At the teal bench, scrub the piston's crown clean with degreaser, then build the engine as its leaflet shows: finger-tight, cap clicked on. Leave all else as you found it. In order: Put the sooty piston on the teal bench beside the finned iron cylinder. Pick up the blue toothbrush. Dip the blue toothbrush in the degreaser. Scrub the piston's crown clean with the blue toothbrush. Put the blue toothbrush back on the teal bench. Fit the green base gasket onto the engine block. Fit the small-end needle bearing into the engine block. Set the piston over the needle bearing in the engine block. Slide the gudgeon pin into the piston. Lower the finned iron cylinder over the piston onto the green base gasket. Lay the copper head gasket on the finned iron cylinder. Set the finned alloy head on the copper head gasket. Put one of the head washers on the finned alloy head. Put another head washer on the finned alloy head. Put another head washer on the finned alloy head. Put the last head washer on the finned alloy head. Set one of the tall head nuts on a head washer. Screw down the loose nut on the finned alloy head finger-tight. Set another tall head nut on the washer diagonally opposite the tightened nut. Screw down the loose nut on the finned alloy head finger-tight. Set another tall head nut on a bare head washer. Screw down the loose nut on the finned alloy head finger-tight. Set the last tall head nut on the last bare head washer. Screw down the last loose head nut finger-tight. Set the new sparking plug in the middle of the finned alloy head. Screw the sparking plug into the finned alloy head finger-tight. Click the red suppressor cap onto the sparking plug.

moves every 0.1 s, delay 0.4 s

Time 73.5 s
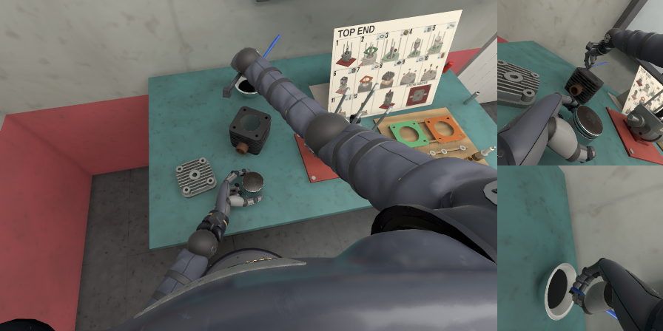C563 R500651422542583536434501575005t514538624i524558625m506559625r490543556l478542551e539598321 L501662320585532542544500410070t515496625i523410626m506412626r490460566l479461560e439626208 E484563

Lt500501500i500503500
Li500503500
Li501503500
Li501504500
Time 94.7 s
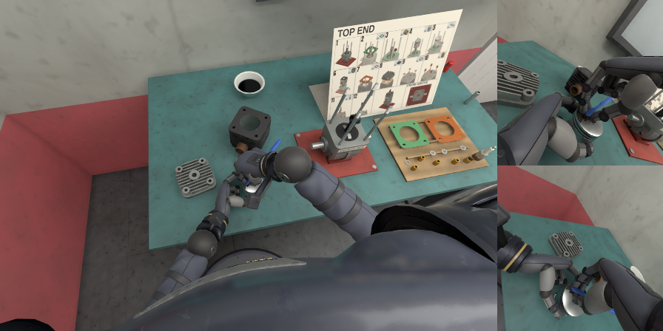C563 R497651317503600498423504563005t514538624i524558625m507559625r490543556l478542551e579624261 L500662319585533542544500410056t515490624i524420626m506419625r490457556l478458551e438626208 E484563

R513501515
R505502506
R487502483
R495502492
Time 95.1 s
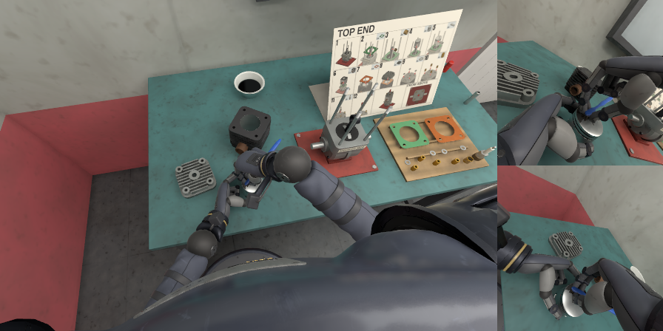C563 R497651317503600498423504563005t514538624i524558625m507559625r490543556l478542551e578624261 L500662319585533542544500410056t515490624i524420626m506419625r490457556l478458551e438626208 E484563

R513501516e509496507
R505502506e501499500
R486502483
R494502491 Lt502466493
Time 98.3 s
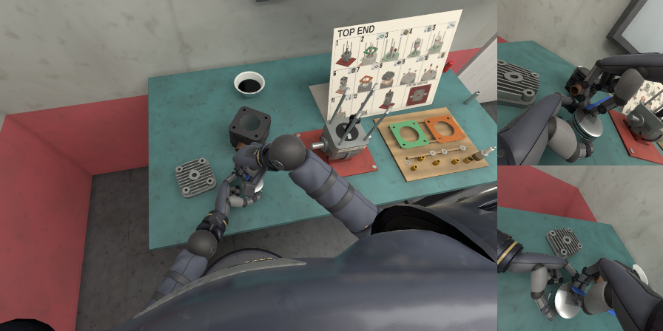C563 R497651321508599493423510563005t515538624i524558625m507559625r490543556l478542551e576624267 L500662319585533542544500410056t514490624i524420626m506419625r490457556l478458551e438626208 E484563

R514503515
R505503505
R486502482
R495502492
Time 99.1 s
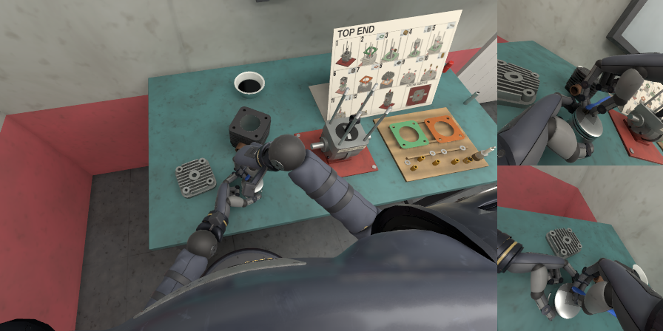C563 R497651321508599493423510563005t515538624i524558625m507559625r490543556l478542551e575624267 L500662319585533542544500410056t514490624i524420626m506419625r490457556l478458551e438626208 E484563

R514503515
R505503505
R486502482
R495502493
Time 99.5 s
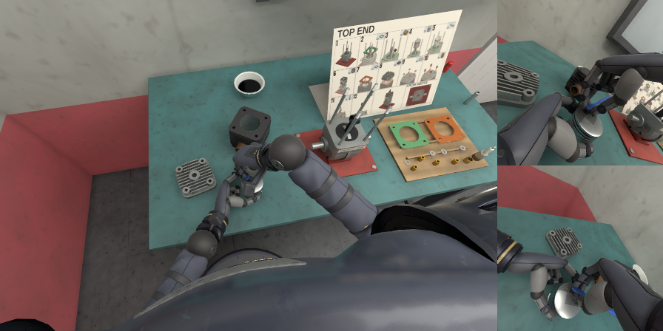C563 R497651321508599493423510563005t515538624i524558625m507559625r490543556l478542551e575624267 L500662319585533542544500410056t514490624i524420626m506419625r490457556l478458551e438626208 E484563

R514503516
R505503505
R486502482
R495502492
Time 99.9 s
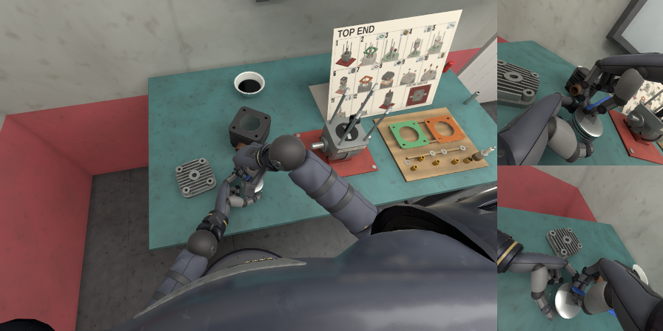C563 R497651320508599493423510563005t515538624i524558625m507559625r490543556l478542551e575624267 L500662319585533542544500410056t514490624i524420626m506419625r490457556l478458551e438626208 E484563

R514502515
R505503505
R486502482
R495502492
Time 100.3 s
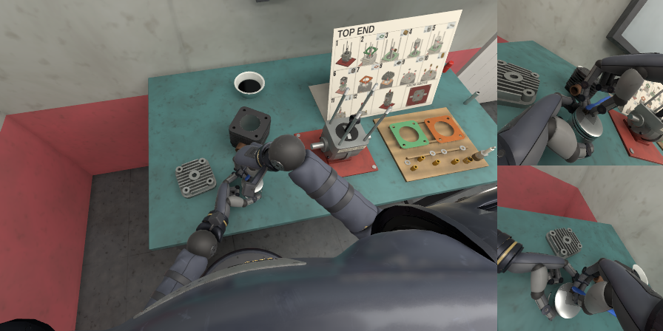C563 R497651321508599493423510563005t515538624i524558625m507559625r490543556l478542551e576624267 L500662319585533542544500410056t514490624i524420626m506419625r490457556l478458551e438626208 E484563

R513502516
R505503506
R487502483
R495502492i498491497m498490495
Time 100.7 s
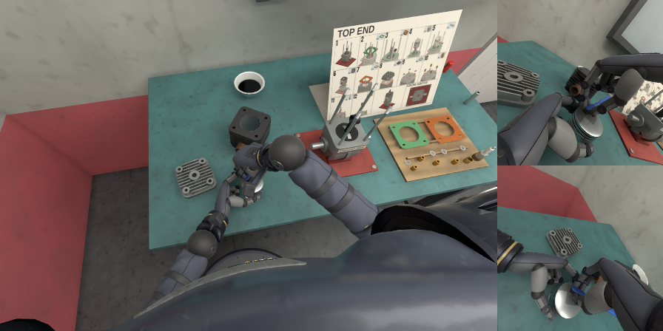C563 R497651320508599493423510563005t515538624i524558625m507559625r490543556l478542551e576624267 L500662319585533542544500410056t514490624i524420626m506419625r490457556l478458551e438626208 E484563

R513502515e508497505
R505502505e501500499
R486502482
R495502492
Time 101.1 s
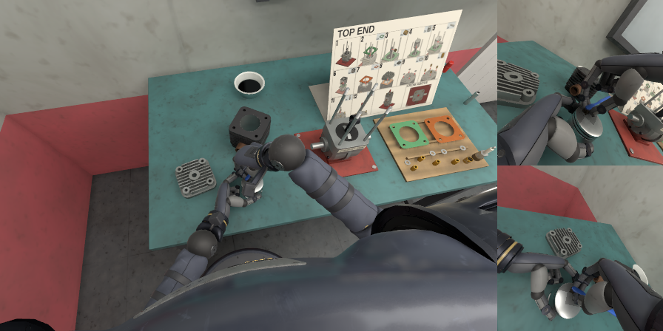C563 R497651321508599493423510563005t515538624i524558625m507559625r490543556l478542551e576624267 L500662319585533542544500410056t514490624i524420626m506419625r490457556l478458551e438626208 E484563

R514502516m500492497
R505502506
R486502482
R495502492
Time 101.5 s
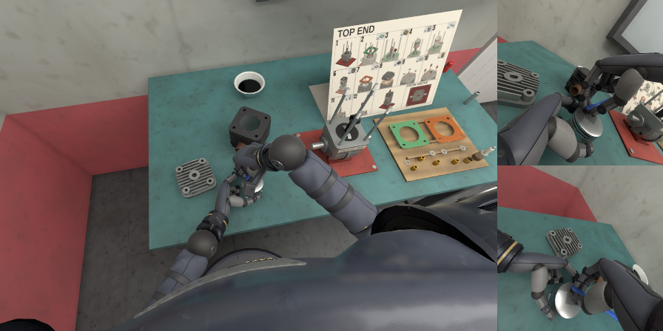C563 R497651320508599493423510563006t515538624i524558625m505558624r490543556l478542551e575624267 L500662319585533542544500410056t514490624i524420626m506419625r490457556l478458551e438626208 E484563

R514502515
R505503505
R486502482
R495502492
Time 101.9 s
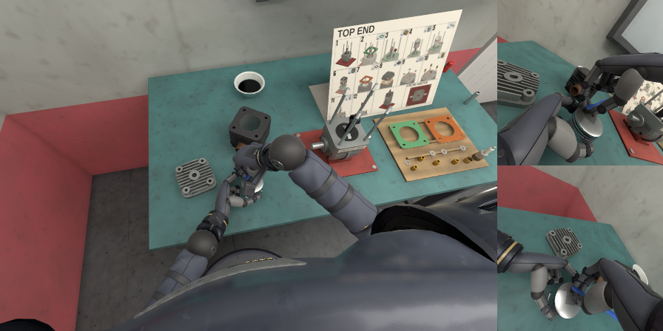C563 R497651321508599493423510563006t515538624i524558625m505558625r490543556l478542551e575624267 L500662319585533542544500410056t514490624i524420626m506419625r490457556l478458551e438626208 E484563

R516502519
R520503524t502519493i498490496m500491496
R509502511
hold
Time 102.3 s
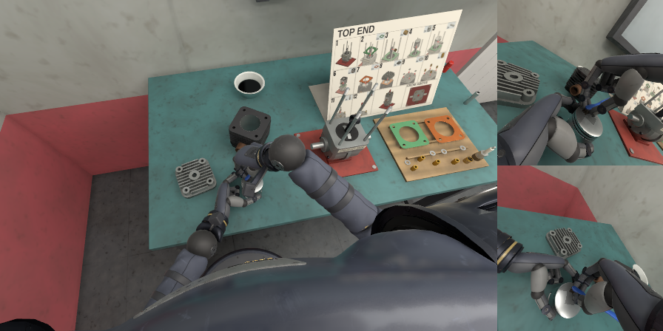C563 R497651320508599493423510563006t515538624i524558625m505558625r490543556l478542551e576624267 L500662319585533542544500410055t514490624i524420626m506419625r490457556l478458551e438626208 E484563

hold
R485501481
R476502469
R493502489
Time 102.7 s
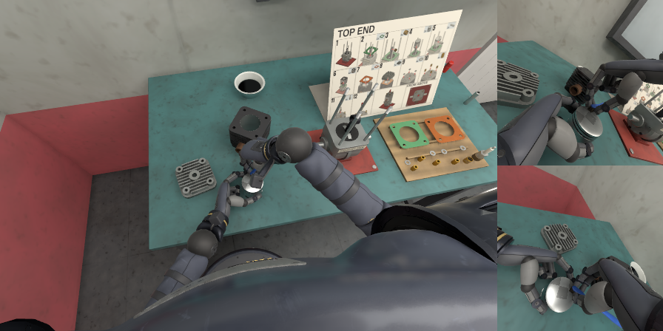C563 R502652326508599493423510563006t515538624i524558625m506559625r490543556l478542551e579623270 L501662319585533542544500410056t514490624i524420626m506419625r490457556l478458551e438626208 E484563

R514503516
R505504506
R486503482
R495502492
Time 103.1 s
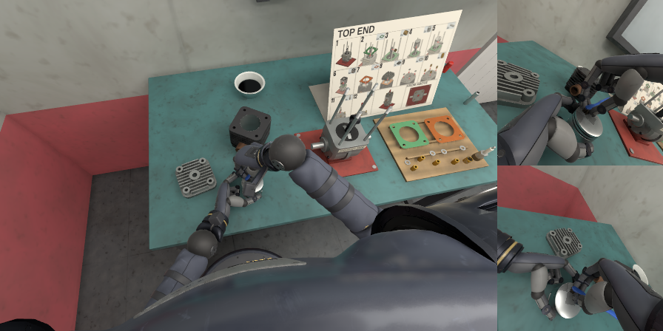C563 R497651321508600494423510563005t514538624i523558625m506558625r490543556l478542551e576624267 L501662319585533542544500410056t514490624i524420626m506419625r490457556l478458551e438626208 E484563

R514503516
R506503506
R487503483
R495502492
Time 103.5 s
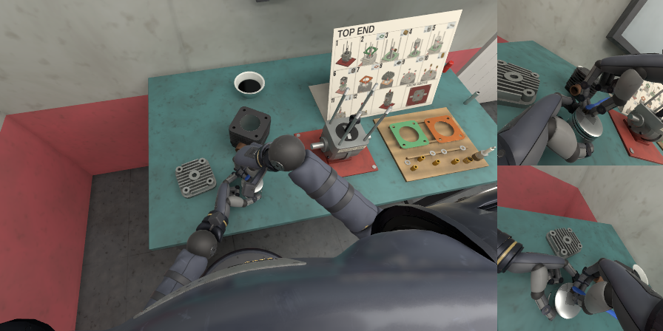C563 R497651321508600493423510563005t514537624i523558625m506558625r490543556l478542551e576624267 L500662319585533542544500410055t514490624i524420626m506419625r490457556l478458551e438626208 E484563

R513503515
R505503505e501500499
R487502482t501519493i499491497
R495502492
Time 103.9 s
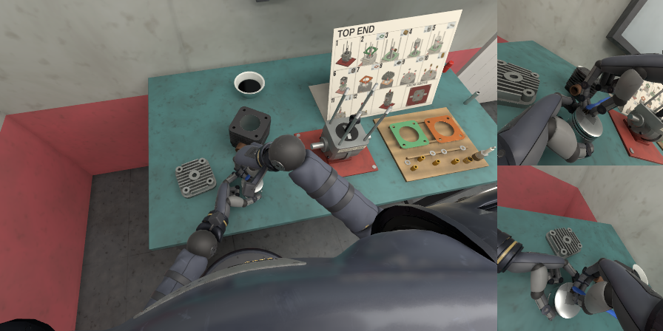C563 R497651321508600494423510563005t514537624i523558625m506558625r490543556l478542551e576624267 L500662319585533542544500410055t514490624i524420626m506419625r490457556l478458551e438626208 E484563

R514503516
R505503506
R487502483
R495502492
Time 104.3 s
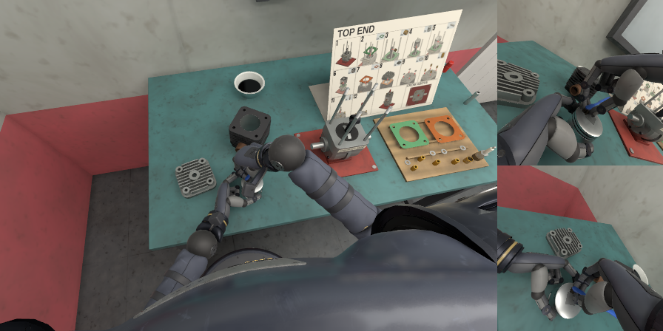C563 R497651320508600493423510563005t514537624i524558625m506558625r490543556l478542551e575624267 L500662319585533542544500410055t514490624i524420626m506419625r490457556l478458551e438626208 E484563

R513503515t504519493
R505503505
R487502483
R495502493
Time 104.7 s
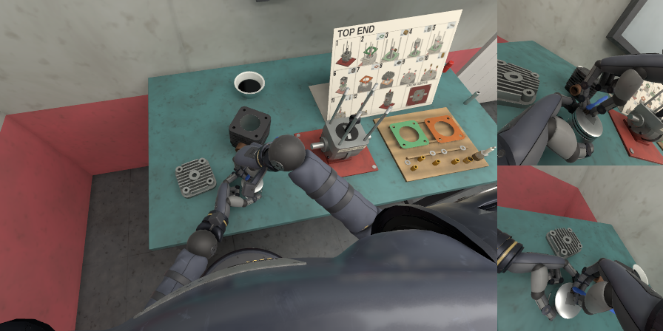C563 R497651321508599493423510563005t513538624i524557625m506559625r490543556l478542551e576624267 L500662319585533542544500410055t514490624i524420626m506419625r490457556l478458551e438626208 E484563

R514503515
R506503506
R487502482
R495502492
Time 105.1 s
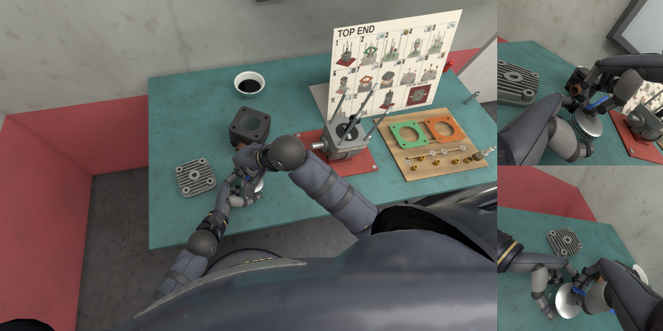C563 R497651321508599493423510563005t513538624i524557625m506559625r490543556l478542551e576624267 L500662319585533542544500410055t514490624i524420626m506419625r490457556l478458551e438626208 E484563

R513503515
R506503507
R487502483
R494502491t505519493m500490495
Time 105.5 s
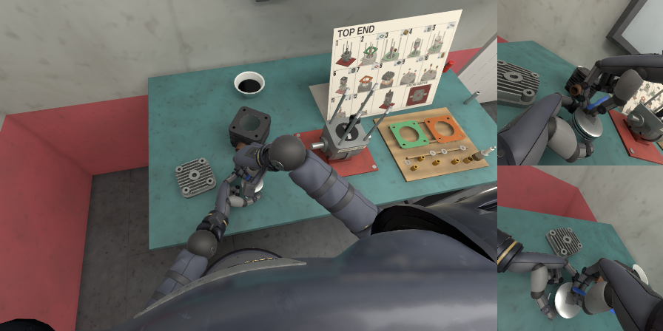C563 R497651321508599494423510563005t513538624i524557625m506559625r490543556l478542551e576624267 L500662319585533542544500410055t514490624i524420626m506419625r490457556l478458551e438626208 E484563

R511503513
R504503504
R486502482
R494502491
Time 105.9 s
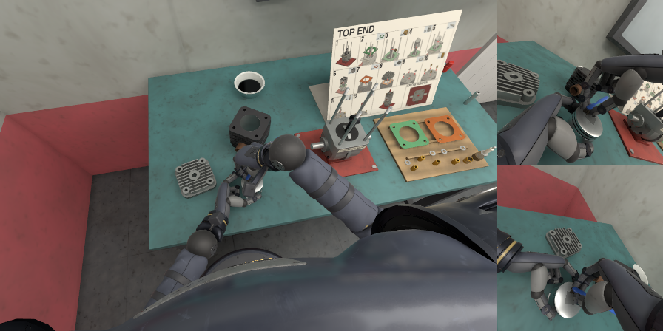C563 R497651321508599494423510563005t513538624i524557625m506559625r490543556l478542551e576624267 L500662319585533542544500410055t514490624i524420626m506419625r490457556l478458551e438626208 E484563

R511502513
R504503504
R486502482
R494502491
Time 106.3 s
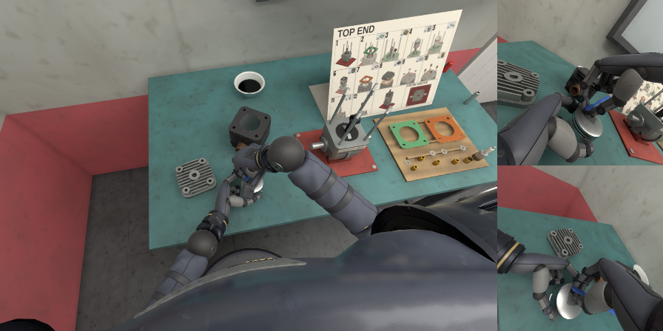C563 R497651320508599493423510563005t514537624i524557625m507558625r490543556l478542551e576624267 L500662319585533542544500410055t514490624i524420626m506419625r490457556l478458551e438626208 E484563

R511502513e507497503
R503502503e500500498
R486502482e489505488
R496502493
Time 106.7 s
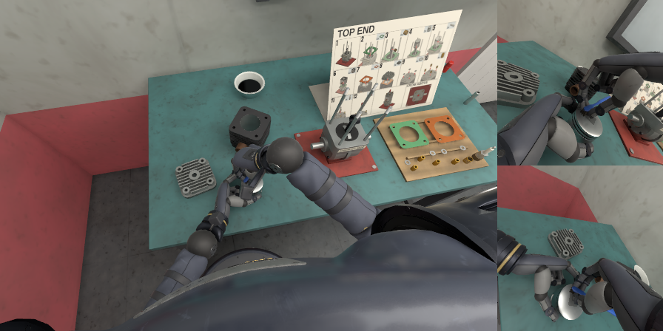C563 R496651319508599493423510563005t514537624i524558625m507558624r490543556l478542551e575624267 L500662319585533542544500410055t514490624i524420626m506419625r490457556l478458551e438626208 E484563

R514502517
R505502506
R485502481
R488502483
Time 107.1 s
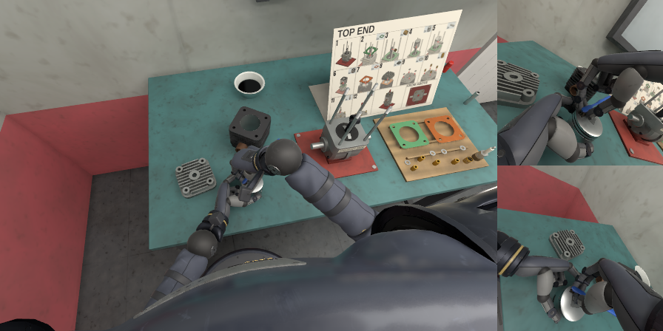C563 R496651318508599493423510563005t515537624i524558625m507558624r490543556l478542551e574625266 L501662319585533542544500410055t514490624i524420626m506419625r490457556l478458551e438626208 E484563

R503501503
R509496511
R507491507
R505485503
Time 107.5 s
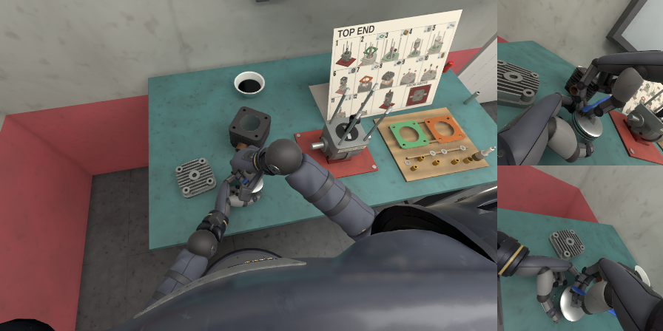C563 R495651318508599493423510563005t515537624i524558625m507558624r490543556l478542551e574625266 L500662319585533542544500410055t514490624i524420626m506419625r490457556l478458551e438626208 E484563

R506482502
R507484503
R508489504
R505494503
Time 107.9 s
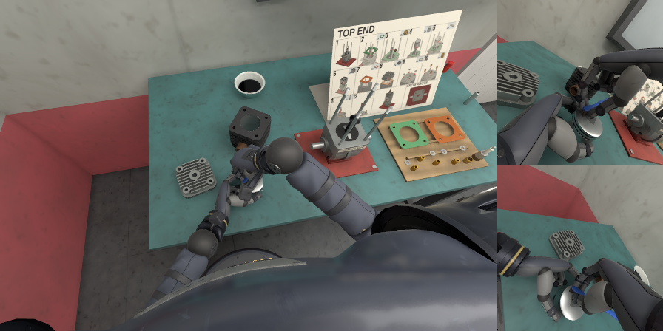C563 R497650320508599493423510563006t515537624i524558625m507558625r490543556l478542551e576624267 L501662319585533542544500410056t514490624i524420626m506419625r490457556l478458551e438626208 E484563

hold
hold
hold
R502506496503500503500
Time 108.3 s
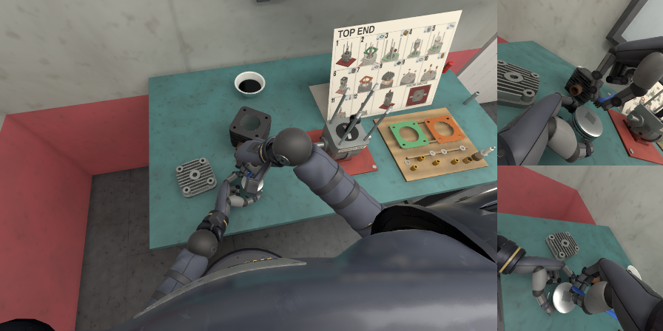C563 R500643321508599493423510563006t515537624i524558625m507558625r490543556l478542551e577624270 L501662320585532542544500410056t514490624i524420626m506419625r490457556l478458551e439626208 E484563

R503512493505500506500t503520492i497490496m499491496
R503514493505500506500
R502512495504500504500
R501510498502500502500
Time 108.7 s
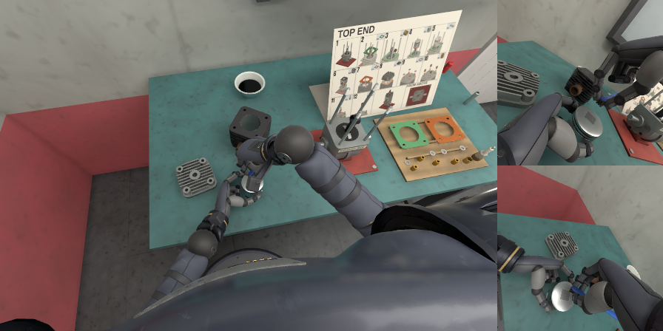C563 R501643322508599493423511563006t515537624i524558625m507558625r490543556l478542551e578623271 L501662320585533542544500410055t514490624i524420626m506419625r490457556l478458551e439626208 E484563

R500508500
R500504500
hold
hold
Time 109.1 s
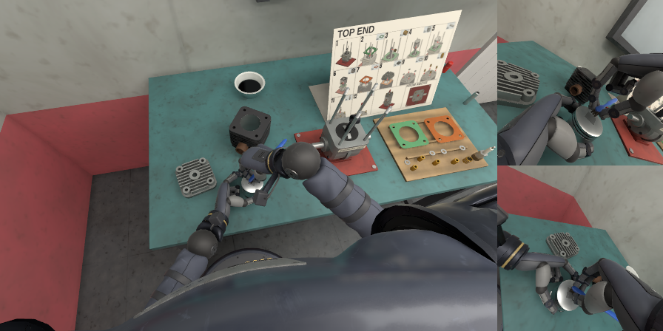C563 R502648320501600500423501563006t515537624i523558625m506558625r490543556l478542551e583622262 L501662320585533542544500410056t514490624i524420626m506419625r490457556l478458551e438626209 E484563

hold
R500501500
R500502500
R500502500
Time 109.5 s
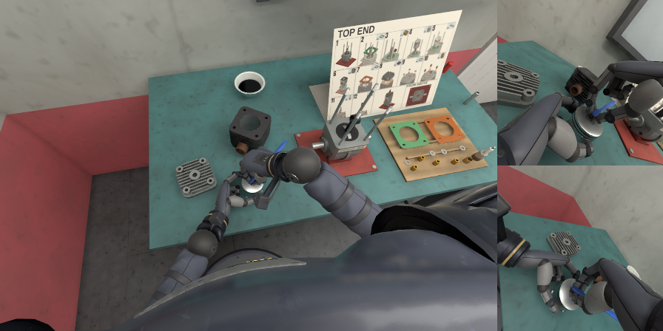C563 R502650319500600500423500563006t515537624i523558625m506558625r490543556l478542551e584622261 L501662320585533542544500410056t515490624i524420626m506419625r490457556l478458551e439626208 E484563

R500502500
R500503500
R500503500
R500503499
hold
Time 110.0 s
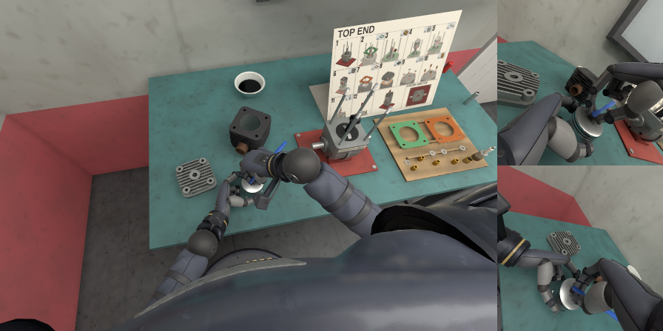C563 R502651319500600500423500563006t515537624i523558625m506558625r490543556l478542551e584622260 L501662320585533542544500410056t515490624i524420626m506419625r490457556l478458551e439626208 E484563

hold
R492503491
R489502486
R504503504
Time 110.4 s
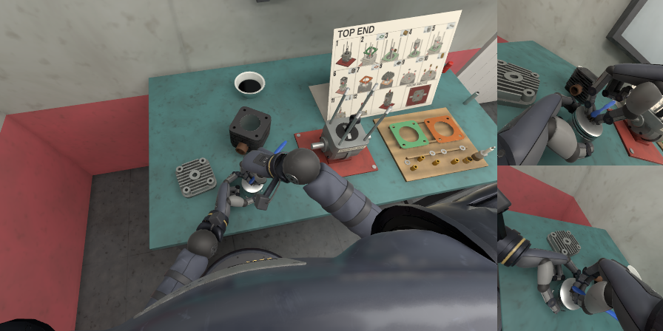C563 R502651319500600500423500563005t514538624i523558625m506558625r490543556l478542551e584622260 L501662320585533542544500410056t515490624i524420626m506419625r490457556l478458551e439626208 E484563

R519502523
R506502507
R486502482
R495502493
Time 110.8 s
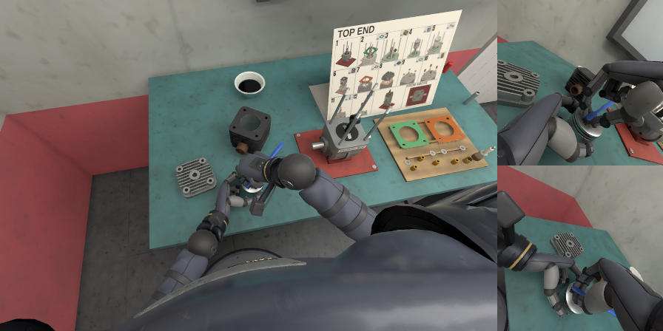C563 R499651316500600500423499563005t514538624i523558625m506558625r490543556l478542551e583622259 L501662320585533542544500410056t514490624i524420626m506419625r490457556l478458551e439626208 E484563

R514503517
R505503506
R487502483
R496502493
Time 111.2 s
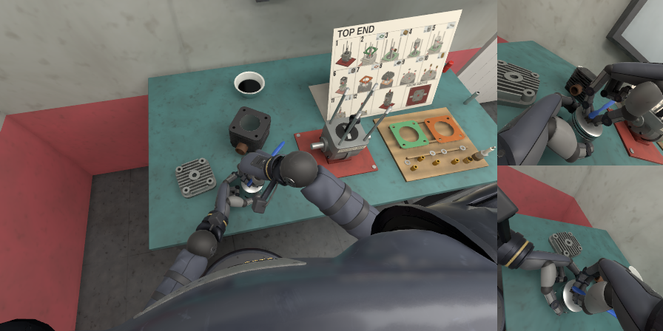C563 R499651317499600500422499563005t514538624i523558625m506558625r490543556l478542551e583622260 L501662320585533542544500410055t514490624i524420626m506419625r490457556l478458551e438626208 E484563

R514503517
R505503506
R487502483
R496502493
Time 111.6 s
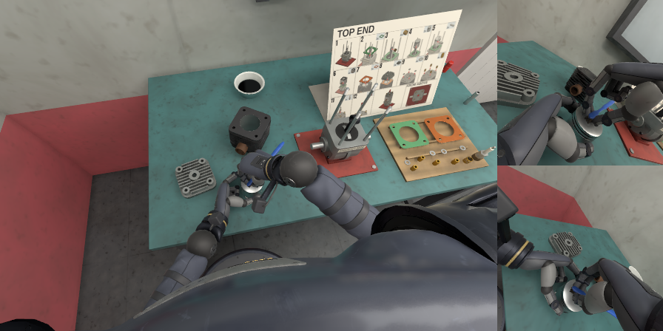C563 R499651317499600500422499563005t514538624i523558625m506558625r490543556l478542551e583622260 L501662319585533542544500410055t514490624i524420626m506419625r490457556l478458551e438626208 E484563

R514503517
R505503506
R487502483
R495502493i499491497m499491496
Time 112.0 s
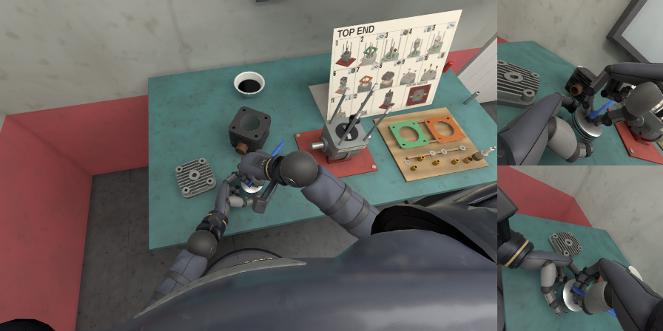C563 R499651317499600500422499563005t514538624i523558625m506559625r490543556l478542551e583622260 L500662319585533542544500410055t514490624i524420626m506419625r490457556l478458551e438626208 E484563

R514502517
R505503506
R485502481
R488502484
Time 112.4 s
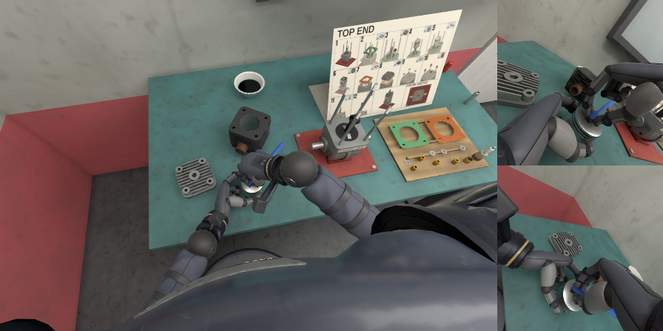C563 R499651317499600500422499563005t514538624i523558625m506559625r490543556l478542551e584622260 L501662320585533542544500410055t514490624i524420626m506419625r490457556l478458551e438626208 E484563

R504501504
R510497512
R506491506
R504485503e499500503
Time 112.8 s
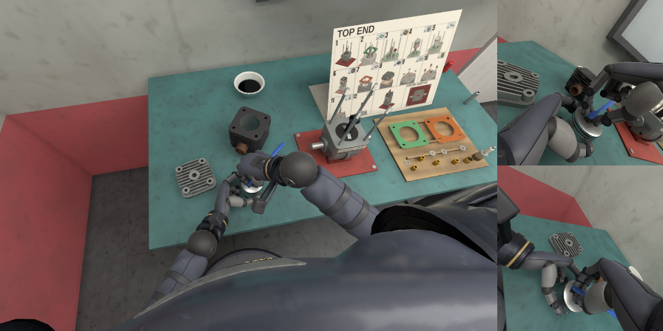C563 R499651316499600500422499563006t514538624i524558625m506559625r490543556l478542551e583622260 L500662319585533542544500410055t514490624i524420626m506419625r490457556l478458551e438626208 E484563

R506482502e501499504
R507484503e504498506
R508489504
R506495503
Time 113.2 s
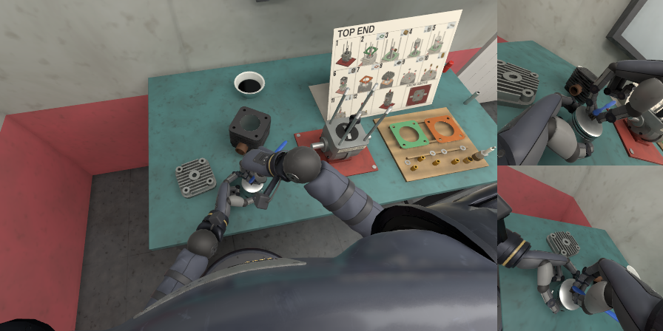C563 R502649319500600500423500563006t515538624i524558625m506559625r490543556l478542551e585621261 L501662319585533542544500410055t514490624i524420626m506419625r490457556l478458551e438626208 E484563

hold
hold
hold
Lt502474496i498512498m500513497
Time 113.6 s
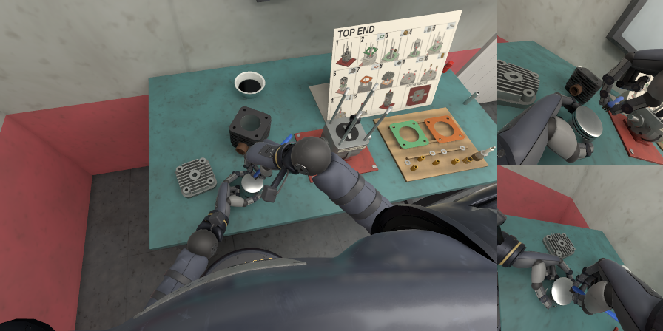C563 R505643321500600500423500563006t515538624i524558625m506559625r490543556l478542551e586621263 L501662320585533542544500410055t514490624i524420626m506419625r490457556l478458551e438626208 E484563

Lt501491500i499504500m500505500
Lt500501500i500499500m500499500
Lt500502500i501498500m500498500
Lt500502500i500497500m500497500
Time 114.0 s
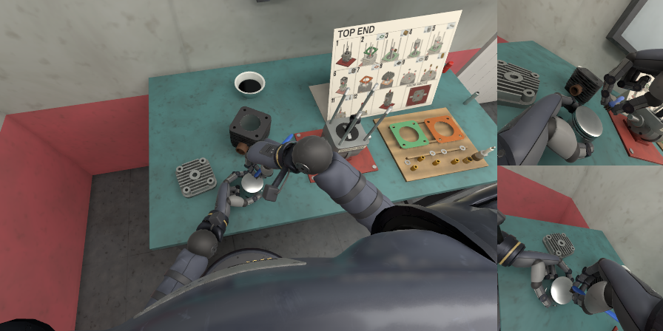C563 R505643321500600500423500563006t515538624i524558625m506559625r490543556l478542551e587620264 L501662320585533542544500410056t514490624i524420626m506419625r490457556l478458551e439626208 E484563

Lt500503500i500496500m500496500
Lt500510500i500489500m500489500r500502504l501502503
Lt500509500i500489500r500501503l500501503
Lt501505500r500502506l500501504
Lr500501504l500501502
